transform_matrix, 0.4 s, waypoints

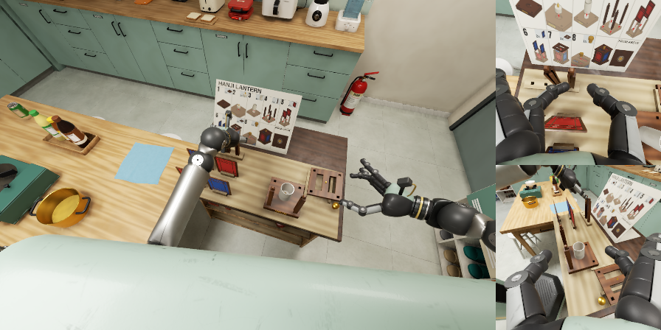R 400 -285 305, 42 83 -37, 90 -44 2, 85, tips 0 -52 145, 23 100 131, 0 50 147, -23 100 131. L 637 108 226, 68 -15 -72, -20 -98 2, 27, tips 0 23 145, 23 -102 129, 0 -21 146, -23 -100 131. Base. Head 6 58. Camera 122 4 850, 52 5 -85, 10 -100 0
right matrix: 0.148 0.896 0.418 0.400 0.341 -0.443 0.829 -0.285 0.928 0.020 -0.371 0.305; gripper: 0.085; thumb: 0.000 -0.052 0.145; index: 0.023 0.100 0.131; middle: 0.000 0.050 0.147; ring: -0.023 0.100 0.131
left matrix: 0.711 -0.198 0.675 0.637 -0.127 -0.980 -0.153 0.108 0.692 0.022 -0.722 0.226; gripper: 0.027; thumb: 0.000 0.023 0.145; index: 0.023 -0.102 0.129; middle: 0.000 -0.021 0.146; ring: -0.023 -0.100 0.131
base: 0.000 0.000 0.000
head: 0.097 1.016

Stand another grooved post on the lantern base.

right thumb: 0.000 -0.053 0.145; index: 0.023 0.103 0.129; ring: -0.023 0.103 0.129
left matrix: 0.703 -0.210 0.680 0.653 -0.151 -0.978 -0.146 0.167 0.695 0.000 -0.719 0.204; middle: 0.000 -0.022 0.146; ring: -0.023 -0.103 0.128
